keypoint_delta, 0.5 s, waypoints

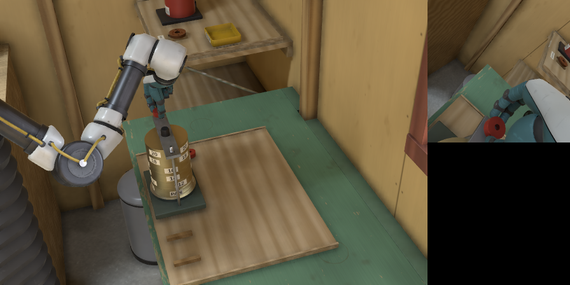R -200 790 1210, 0 100 -1, -43 1 90, 23, tips 15 28 125, 24 66 125, 6 66 126, -10 40 65, -21 39 58. Base. Camera 1820, -4 60 80, 100 7 0

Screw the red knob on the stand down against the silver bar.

R499500499468500519533499487t502521493i499490497m500489495r500500494l500500495
